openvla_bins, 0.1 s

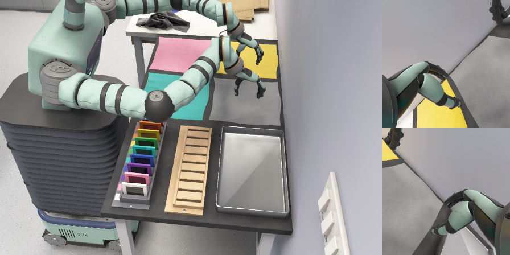R 191 -115 1355, 1 72 70, 100 6 -8, 60, tips 12 3 105, 18 75 105, 4 75 105. L 210 -248 1488, 0 72 70, -99 -7 7, 60, tips 13 -3 105, 18 -75 106, 4 -76 105. Base. Camera 973, 0 -72 -70

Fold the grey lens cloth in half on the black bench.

128 130 130 128 128 128 189 128 128 128 128 128 128 128 128 128 129 130 130 128 128 128 190 128 128 128 128 128 128 128 128 128 128 128 128
